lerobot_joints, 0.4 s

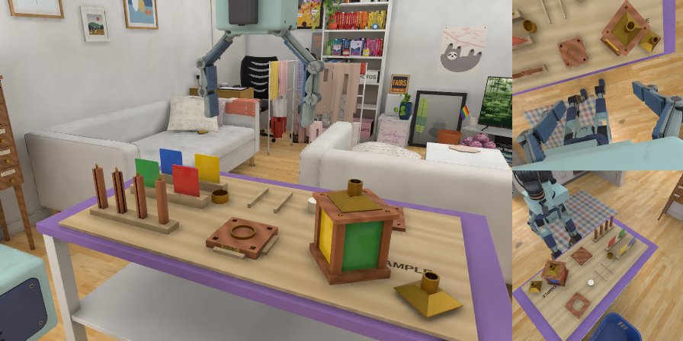R joints 20 8 -9 111 1 62 -29, 389 -190 294, 0 0 -100, 0 -100 0, 138. Torso joints 403. Base. Camera -81 -406 406, 85 39 -34, 42 -91 0
{"j1.pos": 19.6, "j2.pos": 7.7, "j3.pos": -9.0, "j4.pos": 110.8, "j5.pos": 1.3, "j6.pos": 61.7, "j7.pos": -29.2, "grip.pos": 100, "t1.pos": 403.3, "forward.pos": 0.0, "left.pos": 0.0, "turn_left.pos": 0.0}

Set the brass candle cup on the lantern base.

{"j1.pos": 19.6, "j2.pos": 7.5, "j3.pos": -9.0, "j4.pos": 110.9, "j5.pos": 1.3, "j6.pos": 61.7, "j7.pos": -29.1, "grip.pos": 100, "t1.pos": 403.3, "forward.pos": 64.4, "left.pos": -51.7, "turn_left.pos": -0.2}
